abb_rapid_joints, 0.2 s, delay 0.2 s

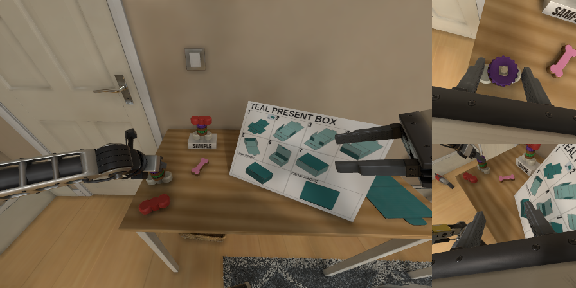R joints -20 48 71 144 -65 92 -21, 267 -290 302, 59 58 -56, 75 -64 13, 65. L joints 80 44 -98 113 -139 63 71, 512 129 89, 60 -12 -79, -20 -98 0, 60. Torso joints 380. Base. Camera 123 -17 483, 75 -16 -64, -20 -98 0
T_ROB_R: MoveAbsJ [-20.2,47.7,71.5,143.9,-65.5,92.0,-20.6], vmax, fine, tool0;
T_ROB_R: g_MoveTo 64.6;
T_ROB_L: MoveAbsJ [80.4,44.0,-98.2,112.9,-138.8,62.6,71.4], vmax, fine, tool0;
T_ROB_L: g_MoveTo 60.4;
Set_torso [379.7];
Set_base [0.0,0.0,0.0];

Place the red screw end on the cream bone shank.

T_ROB_R: MoveAbsJ [-20.4,48.0,66.3,143.7,-69.0,88.6,-21.9], vmax, fine, tool0;
T_ROB_R: g_MoveTo 64.8;
T_ROB_L: MoveAbsJ [82.1,46.2,-97.3,117.3,-136.6,64.9,71.0], vmax, fine, tool0;
Set_base [0.1,0.0,0.0];
